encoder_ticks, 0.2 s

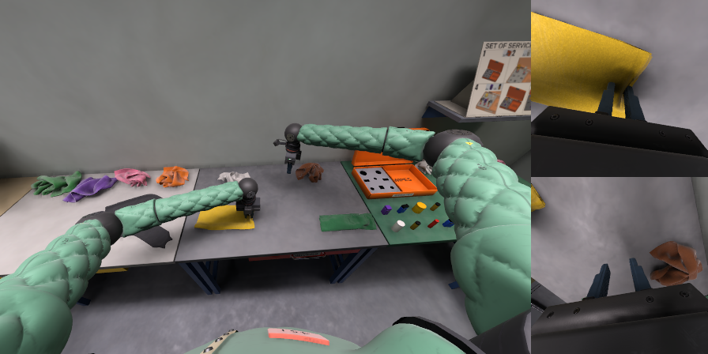R joints 80 41 -96 93 81 -78 -16, 827 -196 962, 0 0 -100, 94 -35 0, 35. L joints 53 30 -82 103 55 -89 69, 655 31 814, 0 4 -100, -4 -100 -4, 19. Torso joints 819. Base. Head -5 44. Camera 147 -9 1581, 71 -6 -70, -9 -100 0
2956,2510,957,3105,2971,1166,1865,35,2647,2395,1121,3225,2674,1040,2835,19,819,0,0,2048,1991,2548

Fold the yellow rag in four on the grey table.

2956,2510,957,3105,2971,1166,1865,35,2645,2397,1119,3225,2672,1040,2834,15,819,0,0,2048,1991,2548
